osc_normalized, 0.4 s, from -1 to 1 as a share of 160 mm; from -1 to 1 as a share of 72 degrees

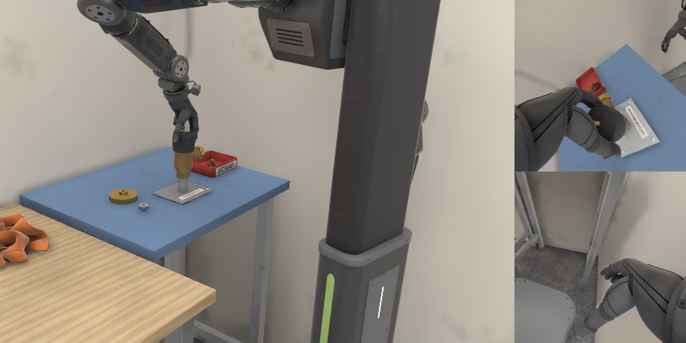R 106 -243 635, -7 36 -93, 98 -15 -13, 81, tips 13 -10 103, 18 89 104, 3 90 105, -11 90 102, -24 88 86. L 434 78 975, -10 24 -97, -36 89 26, 67, tips 13 1 105, 20 -79 106, 5 -79 105, -8 -34 55, -18 -33 50. Base. Camera -701 929 1402, 67 -66 -34, -69 -72 6

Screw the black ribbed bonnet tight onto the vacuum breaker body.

[0.000, 0.000, 0.000, 0.000, 0.000, 0.000, -1.00, 0.000, 0.000, 0.000, 0.000, 0.000, 0.000, 0.000, 0.000, 0.000, 0.000, 0.000, 0.000, 0.000, 0.000, 0.000, -0.003, 0.008, 0.000, 0.001, 0.000, -0.007, -0.44, 0.000, -0.034, 0.000, 0.000, 0.026, 0.000, 0.000, 0.032, 0.000, 0.000, 0.000, 0.000, 0.000, 0.000, 0.000, 0.000, 0.000, 0.000]
